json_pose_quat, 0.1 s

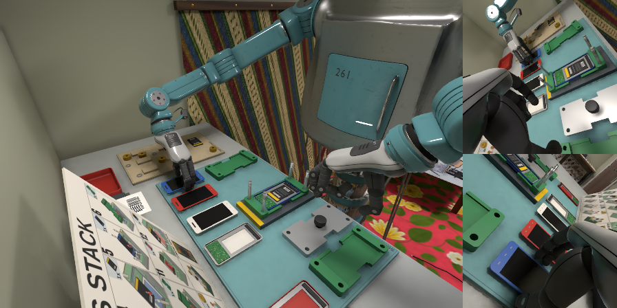R 546 -208 28, 0 1 -100, 1 100 1, 58, tips 15 11 124, 22 83 125, 4 84 125. L 414 171 151, 0 0 -100, -33 94 0, 40, tips 15 -9 116, 15 -84 117, 6 -43 74. Base. Camera 752 322 443, -49 -70 -52, -82 57 0
{"right": {"position": [0.546, -0.208, 0.028], "rotation": [0.001, 0.004, 1.000, 0.004], "gripper": 0.058, "thumb": [0.015, 0.011, 0.124], "index": [0.022, 0.083, 0.125], "middle": [0.004, 0.084, 0.125]}, "left": {"position": [0.414, 0.171, 0.151], "rotation": [0.001, 0.169, -0.986, 0.000], "gripper": 0.040, "thumb": [0.015, -0.009, 0.116], "index": [0.015, -0.084, 0.117], "middle": [0.006, -0.043, 0.074]}, "base": [0.000, 0.000, 0.000]}

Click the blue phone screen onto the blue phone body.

{"right": {"position": [0.547, -0.208, 0.023], "rotation": [0.002, 0.004, 1.000, 0.003], "gripper": 0.059, "thumb": [0.015, 0.010, 0.124], "index": [0.021, 0.084, 0.125]}, "left": {"thumb": [0.015, -0.010, 0.116], "middle": [0.006, -0.044, 0.074]}}
